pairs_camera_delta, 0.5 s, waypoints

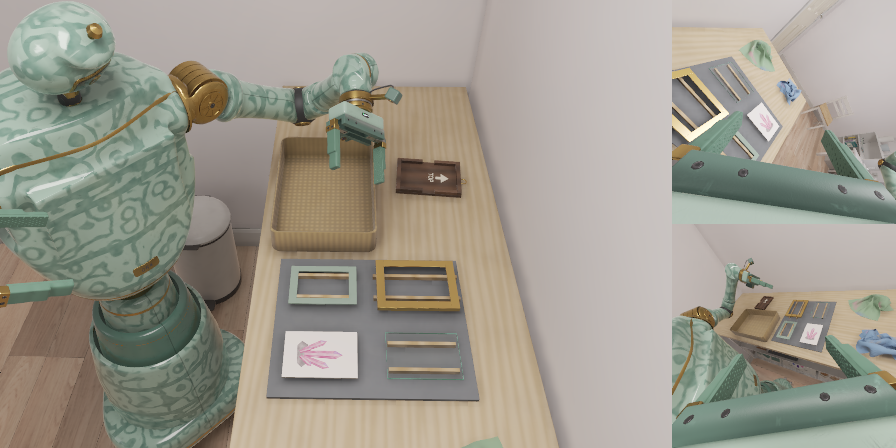R -369 36 734, 70 -1 71, 51 70 -49, 110. L 42 -103 1091, 1 96 -27, -73 -18 -66, 110. Base. Camera 1028, 0 -70 -72

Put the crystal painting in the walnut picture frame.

R: position x=+0 y=+0 z=+0 | L: position x=-40 y=+145 z=-15 rotation rx=+13.2 ry=-23.1 rz=+19.5 | base forward=+0 left=+0 turn_left=+0.0
